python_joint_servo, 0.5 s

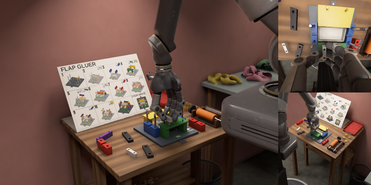R joints -27 34 -28 122 14 34 70, 503 2 106, -1 -7 -100, -11 -99 7, 7, tips 0 -17 176, 30 11 178, 0 13 178, -30 13 178. Torso joints 797. Base. Camera -238 735 547, 74 -60 -32, -64 -77 -4
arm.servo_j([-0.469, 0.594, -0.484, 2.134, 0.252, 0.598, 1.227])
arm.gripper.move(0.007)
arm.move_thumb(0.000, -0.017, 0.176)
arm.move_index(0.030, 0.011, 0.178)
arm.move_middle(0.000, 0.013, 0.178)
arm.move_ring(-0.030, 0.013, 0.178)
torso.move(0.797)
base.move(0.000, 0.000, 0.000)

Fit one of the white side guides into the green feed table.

arm.servo_j([-0.474, 0.598, -0.485, 2.133, 0.257, 0.598, 1.236])
arm.gripper.move(0.000)
arm.move_thumb(0.000, -0.009, 0.172)
arm.move_index(0.030, 0.007, 0.176)
arm.move_middle(0.000, 0.008, 0.176)
arm.move_ring(-0.030, 0.010, 0.176)
